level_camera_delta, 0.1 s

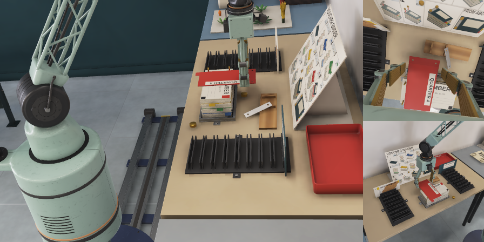R 118 836 1507, 0 100 0, -11 0 -99, 126. Camera 942, -8 56 83, 99 13 0

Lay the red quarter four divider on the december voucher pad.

R500500500500500500466
